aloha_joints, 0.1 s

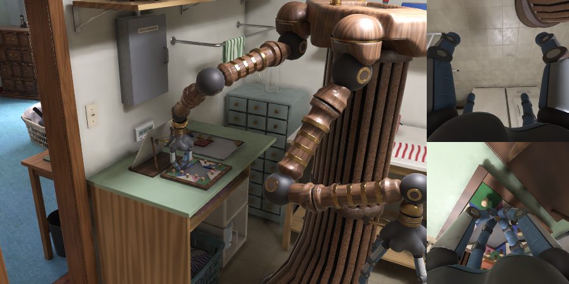R joints -29 82 127 104 -70 -57 53, 557 -392 36, 0 0 -100, -73 -68 0, 9, tips 0 -14 179, 13 0 179, 0 14 179, -15 0 179. L joints 10 38 103 130 -41 -113 -45, 80 623 136, 0 0 -100, 0 -100 0, 195, tips 0 110 179, 110 0 179, 0 -110 179, -110 0 179. Torso joints 565. Base. Camera 823 1430 959, -21 -89 -39, -97 23 1
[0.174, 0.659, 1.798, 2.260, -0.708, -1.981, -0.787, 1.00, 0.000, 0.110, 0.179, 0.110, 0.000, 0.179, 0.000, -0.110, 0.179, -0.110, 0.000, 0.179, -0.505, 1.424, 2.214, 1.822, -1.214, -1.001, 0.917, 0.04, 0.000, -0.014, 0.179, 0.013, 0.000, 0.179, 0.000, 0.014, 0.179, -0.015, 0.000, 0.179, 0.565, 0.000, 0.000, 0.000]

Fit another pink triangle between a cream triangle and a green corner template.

[0.174, 0.660, 1.798, 2.261, -0.709, -1.980, -0.787, 1.00, 0.000, 0.110, 0.179, 0.110, 0.000, 0.179, 0.000, -0.110, 0.179, -0.110, 0.000, 0.179, -0.502, 1.422, 2.213, 1.813, -1.218, -1.000, 0.923, 0.00, 0.000, -0.006, 0.174, 0.002, -0.001, 0.173, -0.002, 0.002, 0.173, -0.002, 0.000, 0.172, 0.565, 0.000, 0.000, 0.000]
